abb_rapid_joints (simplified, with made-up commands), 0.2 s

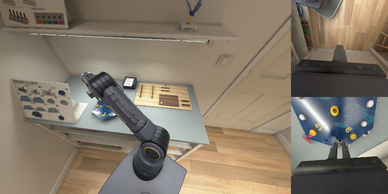R joints -12 59 -35 56 10 68 -7, 630 -258 69, 0 0 -100, 6 100 0, 13. L joints 61 -33 12 120 -6 76 -21, 171 380 251, 1 0 -100, -48 88 0, 0. Torso joints 535. Base. Head -54 49. Camera 19 -63 686, 39 -53 -75, -81 -59 0
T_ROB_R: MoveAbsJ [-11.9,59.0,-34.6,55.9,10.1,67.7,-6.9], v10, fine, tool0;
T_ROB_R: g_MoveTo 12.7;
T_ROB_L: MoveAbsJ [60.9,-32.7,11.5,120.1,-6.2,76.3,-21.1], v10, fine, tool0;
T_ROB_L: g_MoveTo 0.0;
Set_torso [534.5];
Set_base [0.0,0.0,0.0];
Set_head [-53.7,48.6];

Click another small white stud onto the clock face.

T_ROB_R: MoveAbsJ [-11.9,59.4,-34.4,56.8,10.1,66.4,-6.8], v50, fine, tool0;
T_ROB_R: g_MoveTo 0.0;
Set_head [-53.6,48.6];
